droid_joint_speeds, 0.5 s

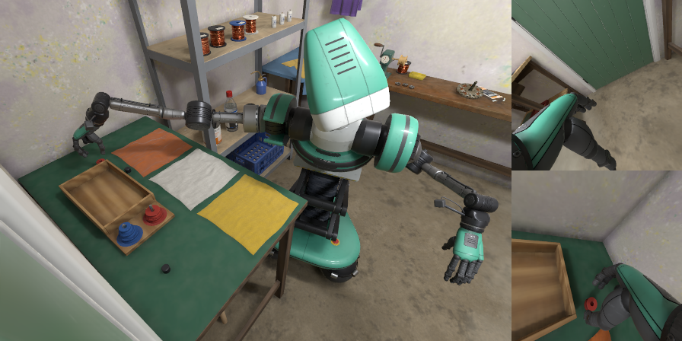R joints 106 71 -32 27 37 -73 6, 459 -845 868, 0 1 -100, 49 -87 0, 49, tips 15 15 124, 24 78 125, 6 79 125, -10 41 66, -22 39 59. L joints -27 19 63 138 68 -76 -20, 311 459 685, 0 0 -100, -100 0 0, 96, tips 15 12 123, 21 -106 124, 4 -106 125, -13 -107 122, -28 -104 102. Torso joints 76. Base. Camera 930 43 1488, -67 -29 -68, -38 92 -1

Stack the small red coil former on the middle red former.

[-0.09, 0.01, 0.05, -0.21, 0.03, 0.20, -0.06, 0.49, 0.000, 0.000, 0.000, 0.000, 0.000, 0.000, 0.000, 0.000, 0.000, 0.000, 0.000, 0.000, 0.000, 0.000, 0.000, 0.00, 0.00, 0.00, 0.00, 0.00, 0.00, 0.00, 0.00, 0.000, 0.000, 0.000, 0.000, 0.000, 0.000, 0.000, 0.000, 0.000, 0.000, 0.000, 0.000, 0.000, 0.000, 0.000, 0.000, 0.000, 0.000, 0.000]
